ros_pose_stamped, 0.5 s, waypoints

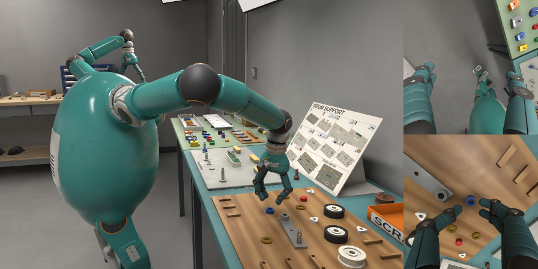R 319 -503 52, -2 7 -100, -33 94 7, 30, tips 0 -24 145, 12 23 147, -12 23 147. L 249 542 348, 5 2 -100, 65 -76 2, 126, tips 0 75 145, 12 -74 147, -12 -74 147. Base. Camera -294 -1164 469, 48 84 -24, 86 -50 -2
right_pose: {position: {x: 0.3193, y: -0.5034, z: 0.0524}, orientation: {x: 0.166, y: -0.986, z: -0.036, w: 0.005}}
right_gripper: {position: 0.0303}
right_thumb: {thumb_x: 0.0000, thumb_y: -0.0245, thumb_z: 0.1451}
right_index: {index_x: 0.0115, index_y: 0.0229, index_z: 0.1466}
right_middle: {middle_x: -0.0115, middle_y: 0.0230, middle_z: 0.1466}
left_pose: {position: {x: 0.2492, y: 0.5420, z: 0.3479}, orientation: {x: 0.938, y: 0.344, z: 0.027, w: 0.000}}
left_gripper: {position: 0.1261}
left_thumb: {thumb_x: 0.0000, thumb_y: 0.0751, thumb_z: 0.1454}
left_index: {index_x: 0.0115, index_y: -0.0740, index_z: 0.1466}
left_middle: {middle_x: -0.0115, middle_y: -0.0740, middle_z: 0.1466}
base: {forward: 0.0000, left: 0.0000, turn_left: 0.000}

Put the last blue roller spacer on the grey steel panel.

right_pose: {position: {x: 0.3190, y: -0.5027, z: 0.0189}, orientation: {x: 0.166, y: -0.986, z: -0.036, w: 0.005}}
right_gripper: {position: 0.0305}
right_thumb: {thumb_x: 0.0000, thumb_y: -0.0246, thumb_z: 0.1451}
right_index: {index_x: 0.0115, index_y: 0.0232, index_z: 0.1467}
right_middle: {middle_x: -0.0115, middle_y: 0.0229, middle_z: 0.1467}
left_pose: {position: {x: 0.2495, y: 0.5420, z: 0.3476}, orientation: {x: 0.938, y: 0.344, z: 0.027, w: 0.000}}
